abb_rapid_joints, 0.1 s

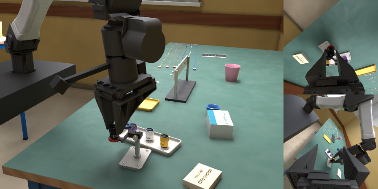R joints 12 1 152 -27 17 102, 279 -73 236, 2 99 -16, 72 10 69, 75. L joints 28 47 66 66 100 90, 462 67 88, 9 14 -99, -88 47 -1, 30. Camera 682 -430 360, -29 89 -35, 95 32 2
T_ROB_R: MoveAbsJ [12.3,0.7,151.5,-27.3,16.5,101.8], vmax, fine, tool0;
T_ROB_R: g_MoveTo 75.0;
T_ROB_L: MoveAbsJ [28.3,47.2,66.3,66.2,99.7,90.1], vmax, fine, tool0;
T_ROB_L: g_MoveTo 30.0;

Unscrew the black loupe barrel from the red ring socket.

T_ROB_L: MoveAbsJ [28.3,47.1,66.5,61.8,98.6,64.2], vmax, fine, tool0;
